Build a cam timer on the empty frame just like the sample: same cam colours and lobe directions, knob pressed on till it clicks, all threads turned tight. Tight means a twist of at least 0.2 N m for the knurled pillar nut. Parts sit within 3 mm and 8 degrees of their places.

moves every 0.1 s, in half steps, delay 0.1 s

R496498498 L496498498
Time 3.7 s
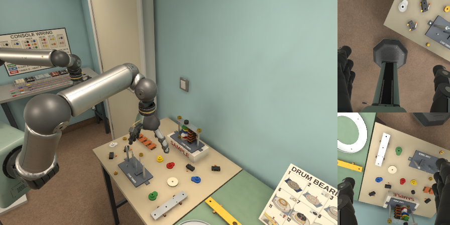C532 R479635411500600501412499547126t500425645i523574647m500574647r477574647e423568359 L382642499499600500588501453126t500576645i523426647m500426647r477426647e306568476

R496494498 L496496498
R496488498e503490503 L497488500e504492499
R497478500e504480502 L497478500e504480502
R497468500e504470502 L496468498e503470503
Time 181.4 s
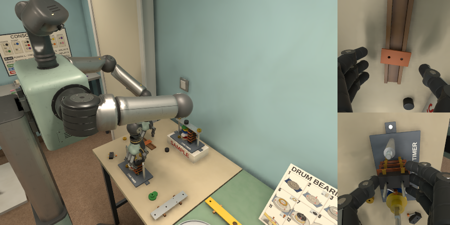C532 R456710461500600500421500438045t500468645i523527646m500531647r477527647e508601424 L462722526498600498574503567083t500551645i523451647m500451647r477451647e410601545

hold
Rt500502500m500497500 L499522501500506500500t500494500i500503500m500503500r500504500
R499496499t500500499m500499500 L499542501500512500500t500490500i500507500m500506500r500507500
R499494499t500499500i500501500m500501500r500501500 L497540500500510500500t500488500i500510500m500509500r500510500e506536483
R499494499t500499500 L500524500t500491500i500511500m500511500r500511500e500530489
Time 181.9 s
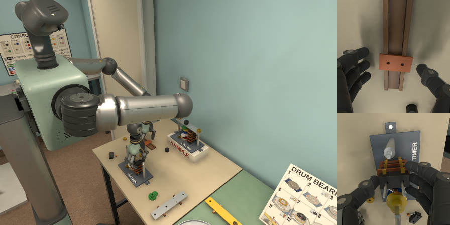C532 R456709461500600500421500439047t500468645i523527646m500532647r477527647e508600424 L462729526497600498578503563071t500544645i523456647m500456647r477457647e411605543

R497492497t500499500i500502500m500501500r500502500 L497512500t500494500i500512500m500512500r500511500e503518492
R497486497t500498500i500502500m500501500r500502500 Li500505500m500505500r500505500e503510494
R499476499t500495500i500506500m500505500r500506500 L497500497500500500500t500496500i500505500m500505500r500505500
R500472497t500494500i500508500m500506499r500509500 Lt500495500m500504500
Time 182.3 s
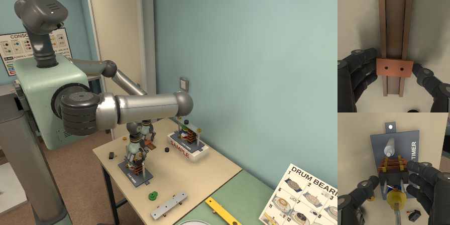C532 R456707461500600500421501439051t500466645i523530646m500534647r477529647e508598424 L462731526498600498578503563057t500539645i523465647m500464647r477465647e411607542

R500472497i500507500m500504499 Lt500499500i500501500m500501500r500501500
R499474499t500497500m500501499 Lt500497500i500501500m500502500r500501500
R499482499t500499500 Lt500495499i500501499m500503499
Lt500494499i500502499m500504499r500502499
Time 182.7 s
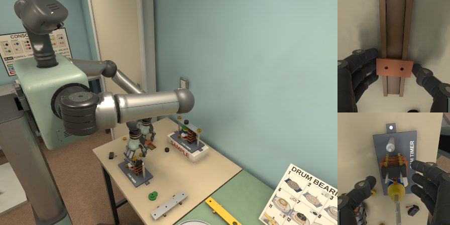C532 R456701461500600500421501438058t500461645i523536646m500537646r477536647e509595423 L462731526498600498578503563055t500538645i523467647m500465647r477467647e410607542

hold
Li500502500m500505499r500502500
L499498499
hold
R499498496t500502500i500499500m500498500r500498500 L499494499
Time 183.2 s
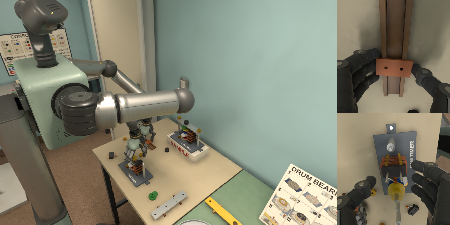C532 R456701461500600500421500439058t500461645i523536646m500537646r477537647e509595423 L462731526498600498578503563054t500537645i523469646m500465647r477469646e411607542

R509498478500502500500t500505500i500496500m500495500r500495500 L499472499
R522496456499504501500 L499446496
R531496433500508503500t500503500i500499500m500499500r500499500 L499422484
R540500420500510503500t500505499i500497500m500498500r500498500e533490412 L497408467
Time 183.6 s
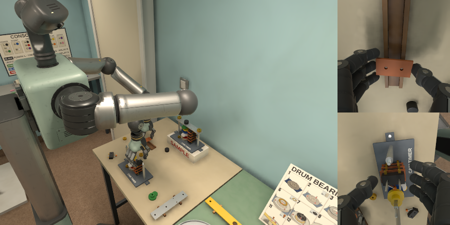C532 R461701453499600500419499441051t500465645i523533646m500533646r477533647e513594414 L462721525498600498578503563054t500537645i523469646m500465647r477469646e409601546

R545506410497512503500t500501500i500500501m500499500r500499500e531490404 L495406450
R545512410497514503500t500504499i500498500m500498500r500497500e527498391 L493414436
R543522414498516504500t500499500i500499500m500499500r500499500e516504390 L492430423
R540534422498514504500i500499500e508520387 L491444410
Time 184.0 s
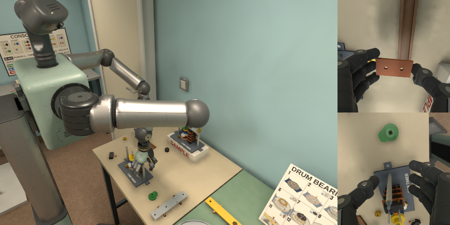C532 R471704434497600498414496450047t500468645i523532647m500532646r477531647e519593391 L460702512498600498578503563054t500537645i523469646m500465647r477469646e409591547

R534550436499512501500r500501500e497542402 L489456402
R525562453499510501500 L489466399500502500500
R511558474499506501500 L487478395
R502546493 L486486396
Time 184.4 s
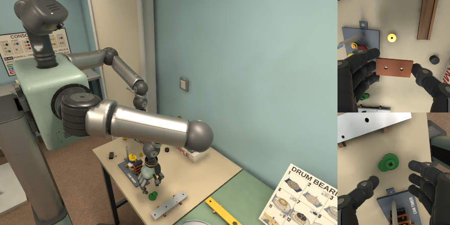C532 R477716423495600497410494456048t500467645i523532647m500532646r477532647e518601376 L458695490498600499578502562054t500537645i523469646m500465647r477469646e417590541

R497526500501502499500 L487492395499500501500
L486498396
R497498500 L486502399e554510434
L488508410e551492434
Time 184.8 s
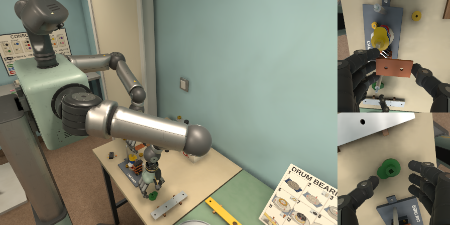C532 R477720423495600498410495457048t500466645i523532647m500532646r477532647e517604376 L456694467497600498578503562054t500537645i523469646m500465647r477469646e429592529

L492524444e533498453
L495534480
L494524497
L497508503
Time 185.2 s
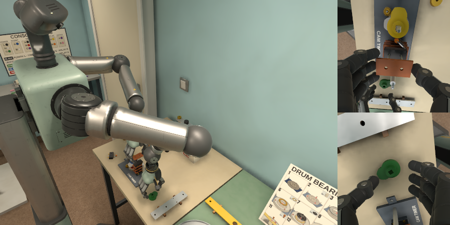C532 R477720423495600498410495457048t500466645i523532647m500532646r477532647e517603376 L455699459497600499578503562054t500537645i523469646m500465647r477469646e433593522

hold
hold
hold
L497500500500502500500
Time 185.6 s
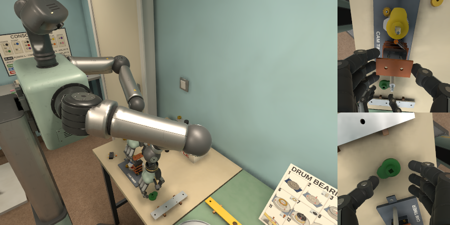C532 R477720423495600498410495457048t500466645i523532647m500532646r477532647e517603376 L455700460497600498578503562054t500537645i523469646m500465647r477469646e433594522

L497504503
L497506503
L497508503
L496510501
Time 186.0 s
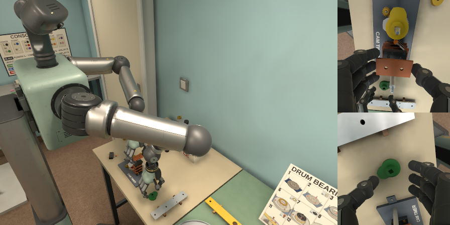C532 R477720423495600498410495457048t500466645i523532647m500532646r477532647e517603376 L455701460497600498579503561054t500537645i523469646m500465647r477469646e433595522

L497510500
hold
hold
hold
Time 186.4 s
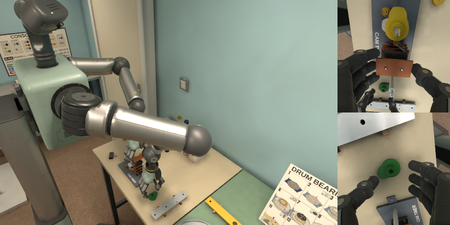C532 R477720423495600498410495457048t500466645i523532647m500532646r477532647e517603376 L455703460497600498579503561054t500537645i523469646m500465647r477469646e433596521

hold
hold
L496498501
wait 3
L497514500
L497528500
L497530500
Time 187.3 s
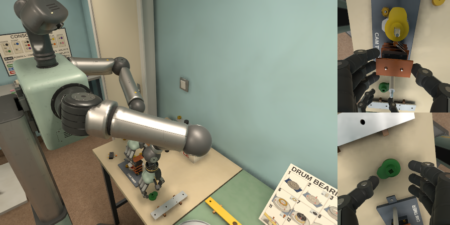C532 R477720423495600498410495457048t500466645i523532647m500532646r477532647e517603376 L455705460497600498579504561054t500537645i523469646m500465647r477469646e433598521

L497524503500500500500
L496512501
hold
hold
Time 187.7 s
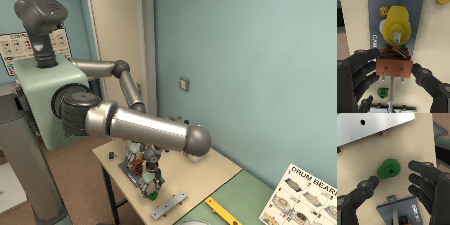C532 R477720423495600498410495457048t500466645i523532647m500532646r477532647e517603376 L455709460497600498579504561054t500537645i523470646m500465647r477469646e433600520

hold
R500522503t500501500i500498500m500498500r500498500 Lt500496500m500503500
R501544504t500505500i500495500m500495500r500495500 L499496501t500499500m500501500
R498540504t500508500i500491500m500492500r500491500 L499494501t500501500m500499500r500499500
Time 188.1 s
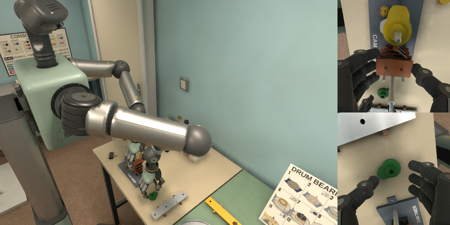C532 R477724423495600498410495457047t500467645i523531647m500531646r477531647e516606377 L455709460497600498579504561055t500537645i523470646m500465647r477469646e433600521

R499526501t500511500i500489500m500490500r500489500 L497494500i500499500
R497512500500500500500t500512500i500488500m500489500r500488500e496514501 L497490500t500501500i500498500m500499500r500498500
Rt500511500i500495500m500489500r500490500e497508497 L497486500t500501500m500499500r500498500
Rt500504500i500495500m500495500r500495500 L497478500t500503500i500496500m500497500r500496500
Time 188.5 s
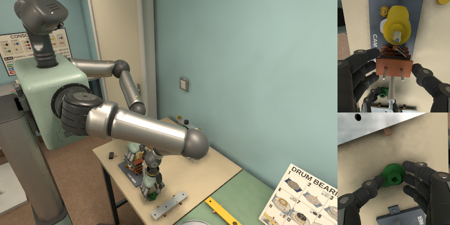C532 R478728424495600498410495457026t500477645i523519647m500521647r477519647e516609378 L455707460497600498579504561057t500538645i523469646m500463647r477468646e433599521

Rt500504501i500496500m500501500r500496500 L497472500t500507500i500491500m500494500r500491500
Rt500501500i500499499m500498499r500499499 L499472501t500506500i500490500m500495500
R499502499t500503499i500499499m500496499r500498499 L499474501t500504500
Rt500506498i500498499m500494499r500497499 L497484500t500501500
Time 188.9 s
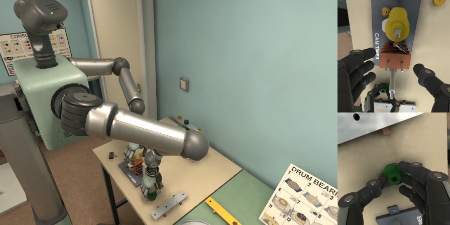C532 R478728424495600498410495457020t500482645i523516646m500520647r477515646e516609377 L455702460497600498579504562067t500543645i523460646m500459647r477460647e433595522

Rt500507497i500497499m500493498r500497499 L497492500
Rr500497499 Lr500499500
Rt500506498m500493498
Ri500499500
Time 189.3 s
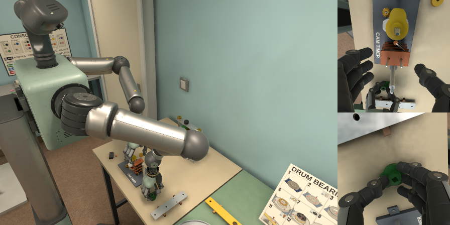C532 R478729424495600498410495457018t500484644i523513645m500519647r477511645e516609377 L455701460497600498579504561068t500544645i523458646m500458647r477458646e433595522

Rt500505499
R497496500 L496496501t500501500i500498501m500498500r500498500
R497478500499490499500 L494476503t500503500i500497501m500497500r500497500
R496458501499480499500t500504499 L491458505500504500500
R496450504500472500500t500501500i500501501m500494499r500501501 L474466516500518500500e491468519
R494452505500466500500 L458484528500530500500e485474525
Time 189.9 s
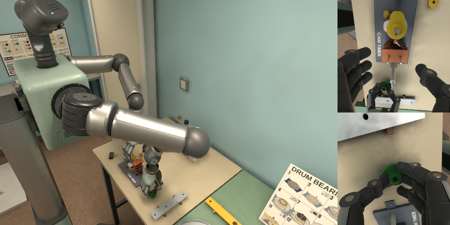C532 R477722424496600497416495446018t500483644i523513646m500519647r477511645e517605378 L453695462497600498582504557072t500546645i523455647m500456647r477456646e432590525

R491454505500464500500 L453494532500536500500
R493458507500464500500 L458496531500536500500
R493462510500462500500m500495499 L459498529500536500500
R491464511499462499500 L462498527501536499500
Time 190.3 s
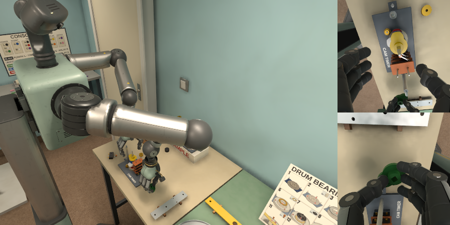C532 R476713425497600496435495425018t500482645i523514646m500518647r477512646e518599380 L444694469497600499594503533073t500546645i523455647m500456647r477456646e427587531

R490466512497464500500 L462500524501536499500
R488468514499464501500 L464500523500536500500
R488470514500464500500 L466502523500536500500
R488470514500462500500e502476531 L468502524500536500500
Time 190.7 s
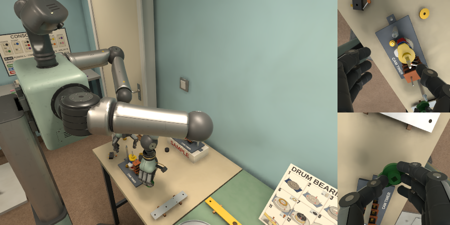C532 R474706428498600495458494409018t500482645i523514646m500518648r477512646e519595386 L437694474497600500600503505073t500546645i523455647m500456647r477456646e424585535

R488472516500462500500 L466502523500536500500
R487476518500464500500 L468502521500534500500
R487478518500464500500 L468504521501536499500
R485478519500464500500 L468506521501536499500e482494516
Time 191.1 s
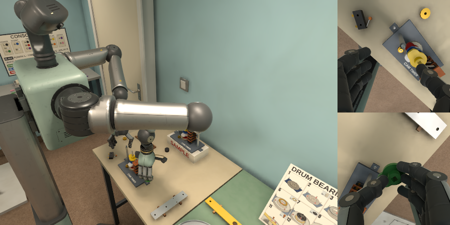C532 R472700432499600494485494401018t500482645i523514646m500518648r477512646e519591393 L430695479498600501597502478073t500546645i523455647m500456647r477456646e419584539

R485478519500464500500 L469506520500534500500e482492516
R485480519500464500500 L469508520499534499500
R484484518500464500500 L469510520500536500500
R485482522501462499500 L471508521500536500500
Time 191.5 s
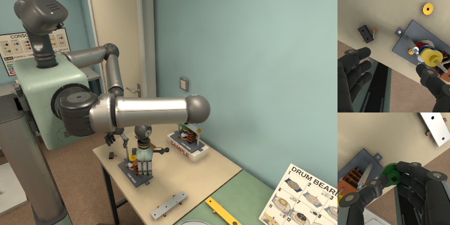C532 R469696436501600494513494401018t500482645i523514646m500518648r477512646e518588400 L424697484498600501588502453073t500546645i523455647m500456647r477456646e415583543

R485484522501464499500 L472510520500536500500e466516525
R482486522500464500500 L469512520500536500500e456528535
R482488522500462500500 L469514520500536500500e451536532
R483488523500464500500 L469516520500534500500e448538529
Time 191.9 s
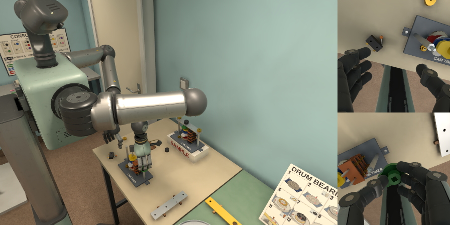C532 R466693441503600495541495409018t500482645i523514646m500518648r477512646e516586408 L418700488499600501572501430073t500546645i523455647m500456647r477456646e407589549

R483488523500464500500 L471520519500536500500e445540529
R483490523500464500500 L474522519501536499500e447538525
R482492522500464500500 L475524517501536499500e451532521
R482492522500464500500 L475528517500536500500e448530518
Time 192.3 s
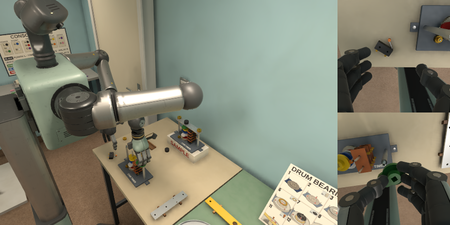C532 R463691447504600496564494423018t500482645i523514646m500518648r477512646e514584415 L412705492500600501550501413073t500546645i523455647m500456647r477456646e395597554

R483492523500462500500 L475534515500536500500e448534515
R483492523501464499500 L478538512500534500500e454532512
R482494525501464499500 L483544511500536500500e457536507
R482496525500462500500 L488548508500536500500e459542502
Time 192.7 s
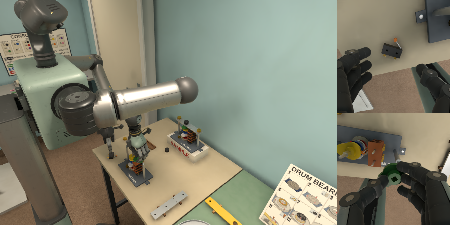C532 R459690453505600498583494445018t500482645i523514646m500518648r477512646e510582422 L408713496500600500525500403073t500546645i523455647m500456647r477456646e385605556

R482496525500464500500 L491548505500526500500
R480496526500464500500 L496546501500518500500
R480498526501464501500e482492530 L499526499
R480500526501464501500
